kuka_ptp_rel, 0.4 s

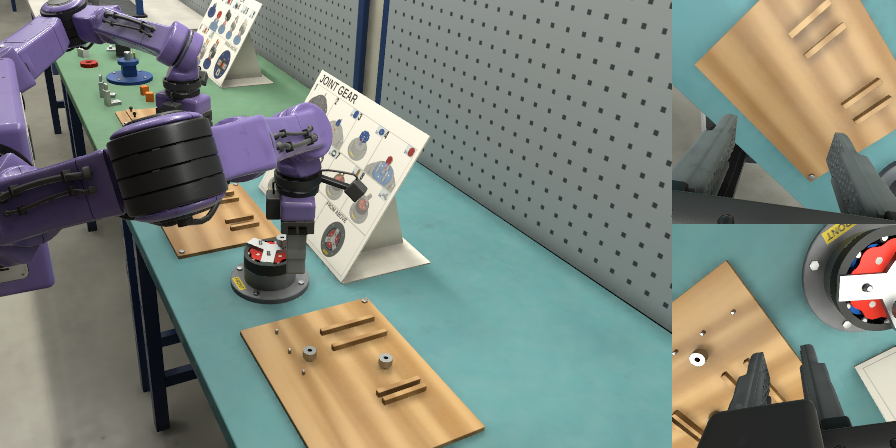R joints 131 48 49 111 87 88 46, 473 -216 960, 0 1 -100, 37 93 0, 29. L joints 113 56 79 124 -40 -109 -37, 403 173 992, 0 0 -100, 66 -76 0, 76. Torso joints 711. Base. Camera 134 -986 1490, 41 77 -48, 90 -44 6

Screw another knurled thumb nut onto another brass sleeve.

R: PTP_REL {A1 3.81, A2 6.35, A3 -4.92, A4 1.80, A5 -2.42, A6 1.15, A7 -36.87}
